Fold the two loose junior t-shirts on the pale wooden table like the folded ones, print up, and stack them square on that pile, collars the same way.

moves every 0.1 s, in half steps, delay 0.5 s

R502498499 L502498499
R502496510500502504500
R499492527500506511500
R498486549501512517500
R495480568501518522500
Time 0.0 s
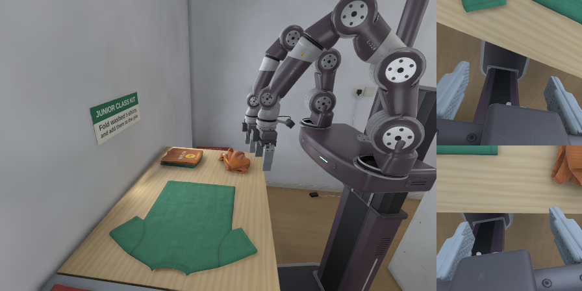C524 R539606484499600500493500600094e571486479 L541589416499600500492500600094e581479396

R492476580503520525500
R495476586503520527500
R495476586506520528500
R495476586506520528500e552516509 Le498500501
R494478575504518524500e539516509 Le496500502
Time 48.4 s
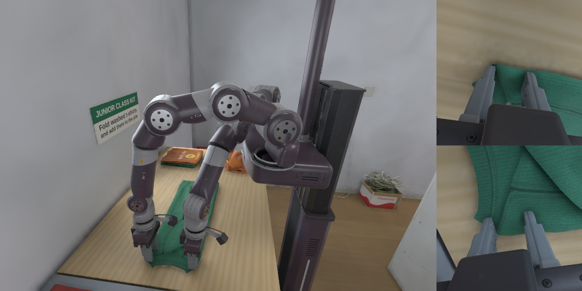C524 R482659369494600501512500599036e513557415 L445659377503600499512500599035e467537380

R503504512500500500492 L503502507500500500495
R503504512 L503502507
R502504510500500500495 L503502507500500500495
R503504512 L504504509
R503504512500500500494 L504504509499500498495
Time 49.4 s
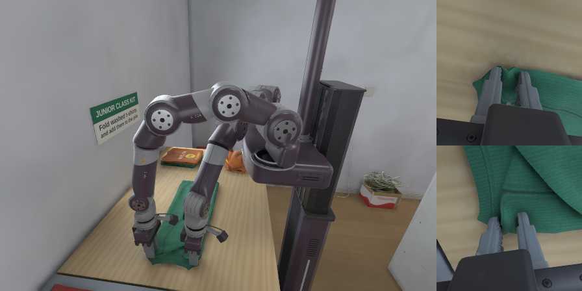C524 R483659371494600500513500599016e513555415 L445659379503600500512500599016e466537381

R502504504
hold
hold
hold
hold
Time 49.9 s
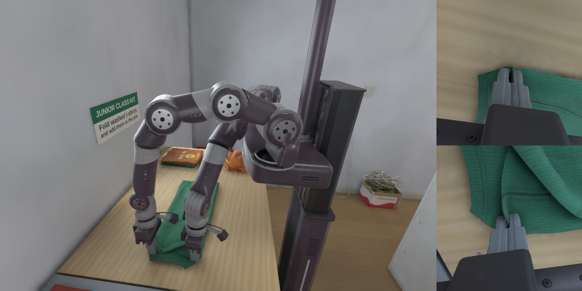C524 R483659373494600501513500599004e513555415 L445659380503600500512500599003e466537382

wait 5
Le511506504
R502498504 L503494503e512502503
R502482505498500501500 L503480503
R504460509 L503460507497500499500
R504436514 L504436514
R505424520 L505424522
R506424528 L504424529500502500500
R508428538 L503430536
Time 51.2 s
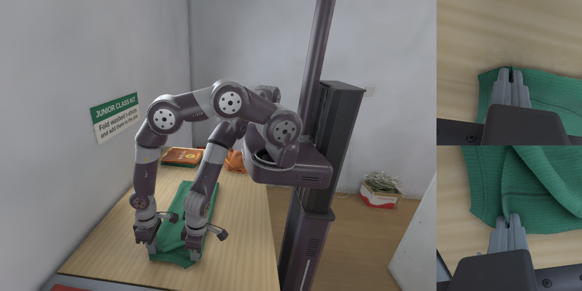C524 R483659373494600501513500599004e512554415 L445659381503600500512500599003e468537382

R509432544 L504434544
R510436551 L505436550
R510440557 L506440557
R510446561 L507448560
R510450566 L507454565
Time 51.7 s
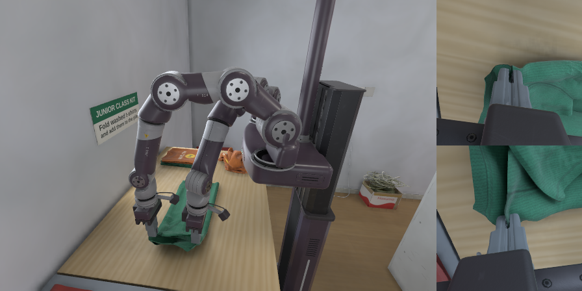C524 R483642378494600500513501599004e512535416 L445642385503600499513501599003e471522386

R511458568 L507458569
R512462569 L508462571
R511468574 L509470573
R513476578 L509476577
R514482579 L508482580
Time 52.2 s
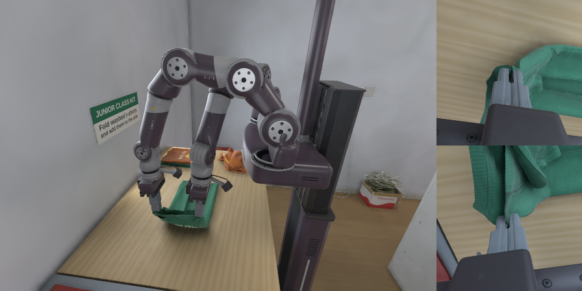C524 R486626392494600500513501599004e513514424 L447626400503600499513501599003e477509395

R514486579 L508488580
R514492579 L509494579
R514498579 L509498579
R512502571 L508502571
R510504557 L506504557
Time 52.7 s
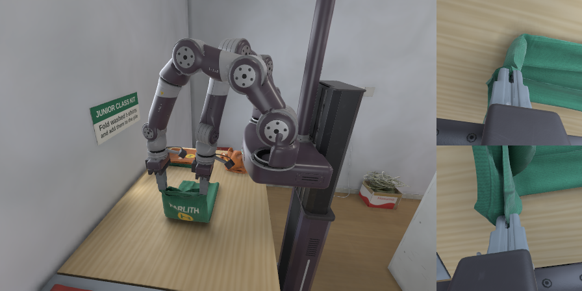C524 R488618411494600500513501599004e513501435 L449618419503600499513501599003e482503407

R507502536 L505504535
R505500515 L502502514
L502498504
L502498499
hold
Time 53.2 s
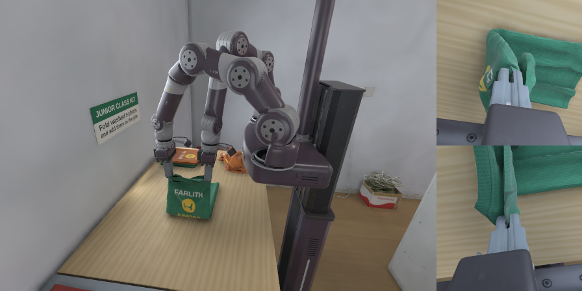C524 R491617431494600500513501599004e512495445 L451617439503600499513501599003e485505419

hold
hold
hold
L501498497
hold
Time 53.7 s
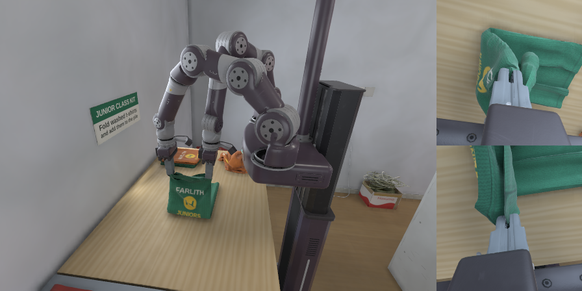C524 R491618434494600501513500599004e512495448 L451618442503600499513500599003e486506421

hold
hold
L501500502
hold
hold
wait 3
